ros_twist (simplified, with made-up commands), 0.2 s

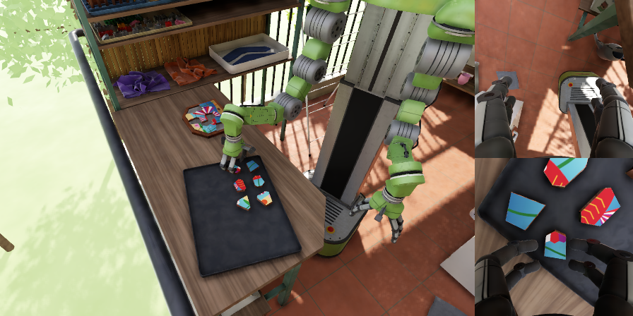R 521 -251 34, 0 0 -100, 96 27 0, 43, tips 18 -30 130, 18 29 130, -18 30 131, -18 -29 131. L 396 291 40, 0 0 -100, 0 -100 0, 126, tips 18 74 147, 18 -74 147, -18 -74 147, -18 74 147. Base. Camera 1077 291 872, -51 -48 -72, -68 73 -1

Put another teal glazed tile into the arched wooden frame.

right_twist: {linear: {x: 0.008, y: -0.003, z: -0.017}, angular: {x: 0.00, y: 0.00, z: 0.00}}
right_gripper: {position: 0.043}
right_thumb: {thumb_x: 0.000, thumb_y: 0.000, thumb_z: 0.000}
right_index: {index_x: 0.000, index_y: 0.000, index_z: 0.000}
right_middle: {middle_x: 0.000, middle_y: 0.000, middle_z: 0.000}
right_ring: {ring_x: 0.000, ring_y: 0.000, ring_z: 0.000}
left_twist: {linear: {x: 0.000, y: 0.000, z: 0.000}, angular: {x: 0.00, y: 0.00, z: 0.00}}
left_gripper: {position: 0.126}
left_thumb: {thumb_x: 0.000, thumb_y: 0.000, thumb_z: 0.000}
left_index: {index_x: 0.000, index_y: 0.000, index_z: 0.000}
left_middle: {middle_x: 0.000, middle_y: 0.000, middle_z: 0.000}
left_ring: {ring_x: 0.000, ring_y: 0.000, ring_z: 0.000}
cmd_vel: {linear: {x: 0.000, y: 0.000}, angular: {z: 0.00}}
